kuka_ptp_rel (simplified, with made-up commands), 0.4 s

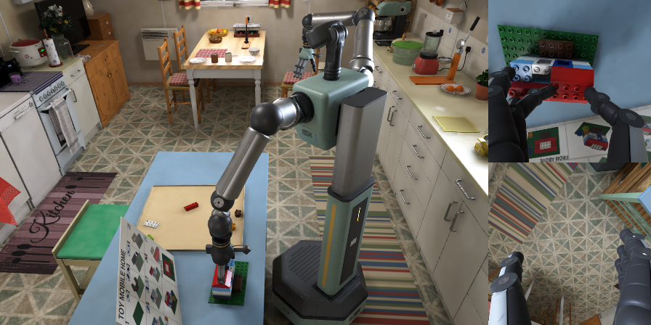R joints -29 138 29 95 -75 40 35, 527 -389 395, 0 0 -100, 0 100 0, 126, tips 0 -75 145, 23 74 147, 0 74 147, -23 74 147. L joints 47 133 -123 93 -21 25 12, -93 723 109, 0 2 -100, -70 71 1, 38, tips 0 29 144, 23 -78 145, 0 -26 145, -23 -78 145. Torso joints 785. Base. Camera -769 1164 1112, 64 -52 -56, -65 -76 -3

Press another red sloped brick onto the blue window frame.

R: PTP_REL {A1 -0.26, A2 -0.09, A3 -0.18, A4 -0.31, A5 0.16, A6 -0.03, A7 -0.29}
L: PTP_REL {A1 -0.34, A2 0.24, A3 0.49, A4 0.43, A5 -0.18, A6 -0.17, A7 0.12}
L: GRIP(50.8)
L: SET_thumb({thumb_x 0.0, thumb_y 17.1, thumb_z 3.4})
L: SET_index({index_x 0.0, index_y -22.4, index_z -13.3})
L: SET_middle({middle_x 0.0, middle_y -22.5, middle_z 4.9})
L: SET_ring({ring_x 0.0, ring_y -21.0, ring_z -12.9})
SET_base({forward -0.1, left 0.0, turn_left 0.05})
